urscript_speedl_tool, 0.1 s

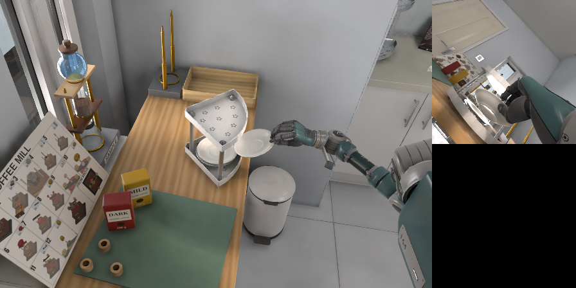R 251 880 963, -91 40 12, -42 -88 -22, 0, tips 16 41 122, 21 53 125, 2 50 123, -13 48 121, -28 51 110. Base. Camera 993, 4 69 73, 100 -5 0

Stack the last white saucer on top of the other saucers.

speedl(in_tool([-0.023, 0.059, 0.189, 0.04, 0.03, -0.12]), a=5)
rq_move(254)
set_thumb([0.000, 0.000, 0.000])
set_index([0.000, 0.000, 0.000])
set_middle([0.000, 0.000, 0.000])
set_ring([0.000, 0.000, 0.000])
set_little([0.000, 0.000, 0.000])
set_base([0.000, 0.000, 0.00])
